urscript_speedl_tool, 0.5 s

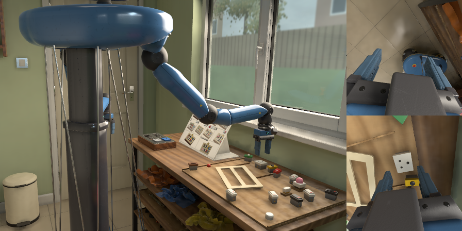R 472 450 1419, 0 100 0, 91 0 41, 55. L -446 471 1877, 0 100 0, 93 0 -36, 94. Base. Camera 548, 0 18 98, 100 -2 0

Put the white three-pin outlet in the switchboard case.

speedl(in_tool([0.008, -0.002, 0.056, 0.00, 0.00, -0.05]), a=5) # right
rq_move(106) # right
speedl(in_tool([0.000, 0.000, 0.000, 0.00, 0.00, 0.00]), a=5) # left
rq_move(0) # left
set_base([0.000, 0.000, 0.000])
